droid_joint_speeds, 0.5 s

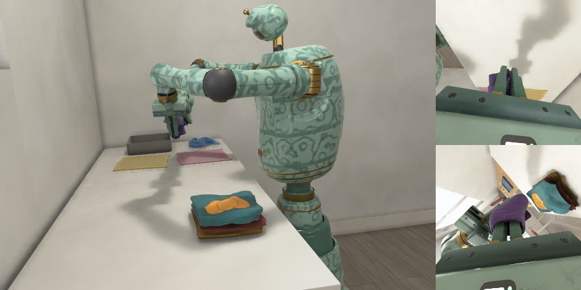R joints 111 38 -120 115 57 6 147, 467 22 1073, 21 92 -33, -50 -19 -85, 7. L joints 99 30 -86 96 -106 97 112, 479 59 1052, -7 -30 -95, 97 -25 1, 9. Torso joints 331. Base. Camera 506 1372 1282, -13 -97 -22, -99 15 -6

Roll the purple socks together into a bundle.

[-0.03, 0.02, 0.04, 0.01, -0.27, -0.03, -0.31, 0.92, 0.00, 0.00, 0.00, 0.00, 0.00, 0.00, 0.00, 0.93, 0.000, 0.000, 0.000, 0.000]
